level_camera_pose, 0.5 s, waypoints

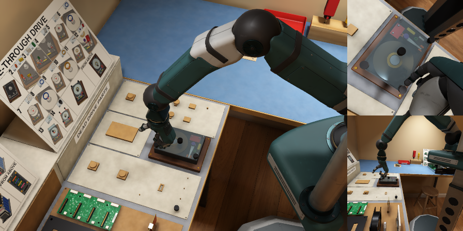R -69 1060 742, -53 80 28, 71 60 -36, 49, tips 15 3 125, 15 90 125, 6 44 74. Base. Camera 1145, 0 79 62, 100 0 0
R483765436447580528571560464049t500500500i500500500m500500500 B500500500

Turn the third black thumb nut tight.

R484765439479580556529560425049
